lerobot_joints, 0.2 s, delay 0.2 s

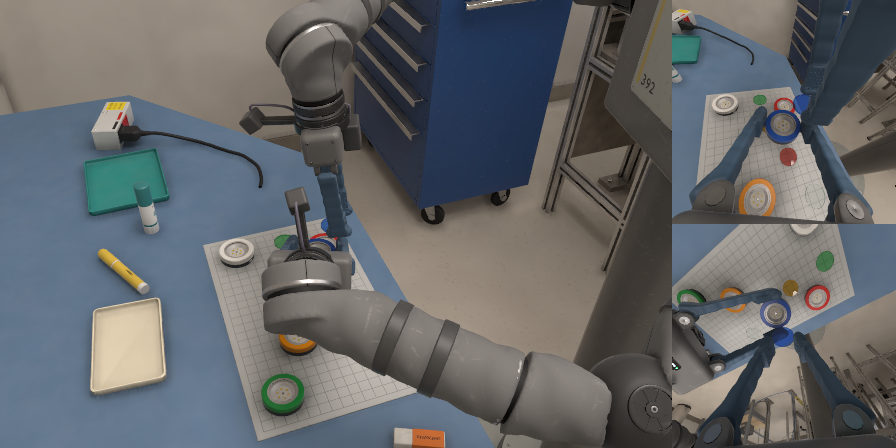R joints 96 5 -96 67 -110 109 -146, 558 40 141, -14 2 -99, -14 -99 -1, 30. L joints 54 30 -50 73 -96 90 -98, 590 47 91, -12 -86 -50, -99 14 0, 53. Camera 631 710 692, -8 -76 -64, -99 10 0
{"right_j1.pos": 96.0, "right_j2.pos": 5.2, "right_j3.pos": -95.9, "right_j4.pos": 67.3, "right_j5.pos": -110.1, "right_j6.pos": 109.3, "right_j7.pos": -145.8, "right_grip.pos": 24, "left_j1.pos": 54.0, "left_j2.pos": 29.9, "left_j3.pos": -49.5, "left_j4.pos": 73.4, "left_j5.pos": -96.3, "left_j6.pos": 90.3, "left_j7.pos": -98.3, "left_grip.pos": 43}

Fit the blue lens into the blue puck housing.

{"right_j1.pos": 94.3, "right_j2.pos": 1.7, "right_j3.pos": -97.6, "right_j4.pos": 59.3, "right_j5.pos": -110.3, "right_j6.pos": 107.8, "right_j7.pos": -149.7, "right_grip.pos": 16, "left_j1.pos": 54.0, "left_j2.pos": 29.8, "left_j3.pos": -49.5, "left_j4.pos": 73.4, "left_j5.pos": -96.2, "left_j6.pos": 90.3, "left_j7.pos": -98.4, "left_grip.pos": 35}
